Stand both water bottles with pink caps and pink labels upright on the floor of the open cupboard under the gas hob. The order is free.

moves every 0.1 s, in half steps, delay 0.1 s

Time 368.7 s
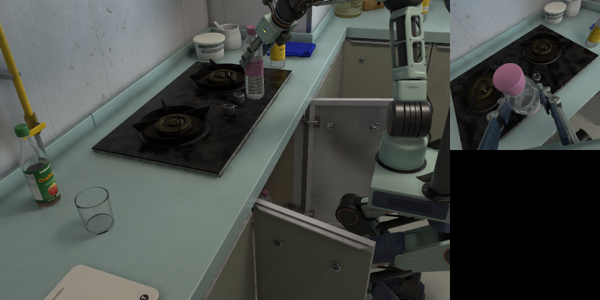C533 R516618571460576551579500562055e626579569

R589514560500528500500
R592516560500530500500
R590518556500530500500
R593524553501530499500
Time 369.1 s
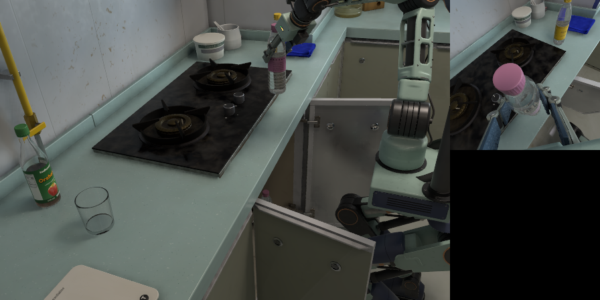C533 R536622584472576559590501543055e639583573

R593528550500528497500
R592534547499530499500
R590538545500532500500
R587546542500532500500
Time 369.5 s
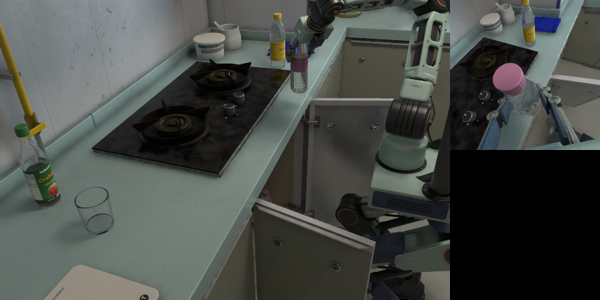C533 R556629595486576564598500522055e651588574

R582554538499532499500
R578562537499534499500
R572568534499536499500
R563576529499534499500
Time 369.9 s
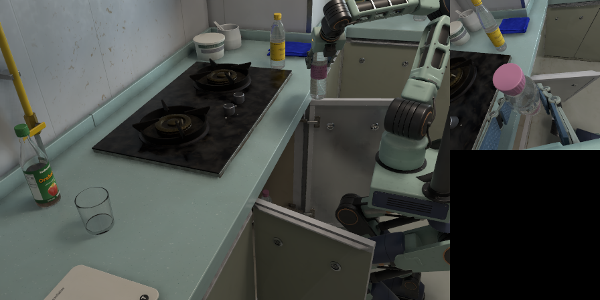C533 R574643604502576565600501496055e660591573

R556582525499534499500
R550588522500534500500
R540590518499530499500
R535596516497528500500
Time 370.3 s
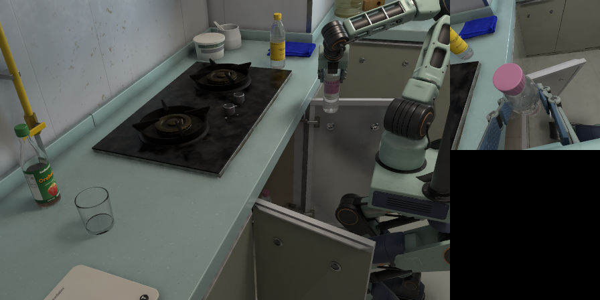C533 R586662610519576562596500470055e657589572

R526598513499524501500e456496522
R519600509499520501500e448504533
R510602507497516500500e443516550
R504602504497512500500e443532562
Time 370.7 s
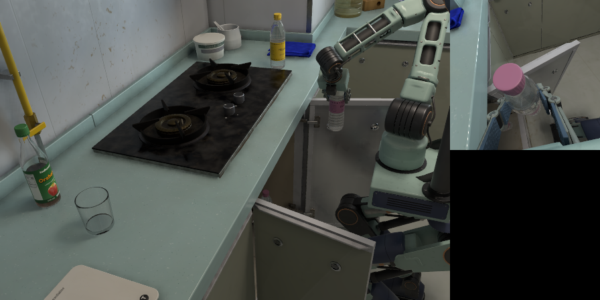C533 R592685613530576558589500454055e646590579

R497604503499506501500e448548569
R492604503e448562571
R486604501497494500500e449572570
R477604498497488500500e450578566
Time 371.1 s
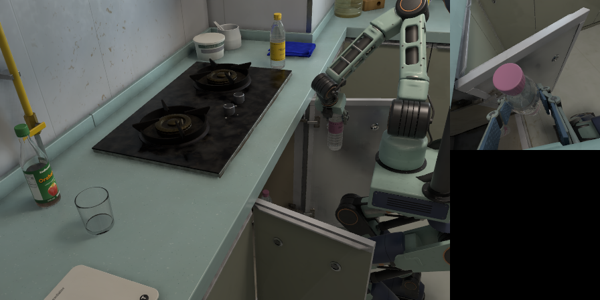C533 R592709614532576556587500450055e634603595

R472602495499482501500e451582559
R466598496500476500500e452584551
R462596494499470499500e452586543
R456594492497466500500
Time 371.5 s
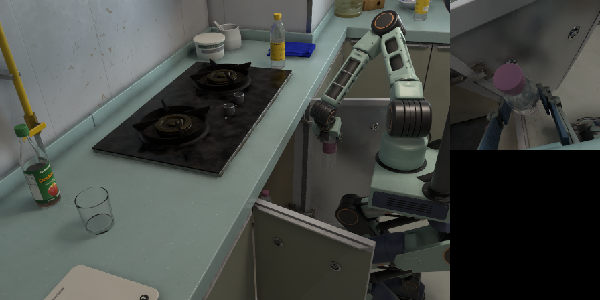C533 R586732614523576561593500464055e623622607

R454590490499464501500
R454582490500464500500
R454574490499462499500
R453566492499462499500
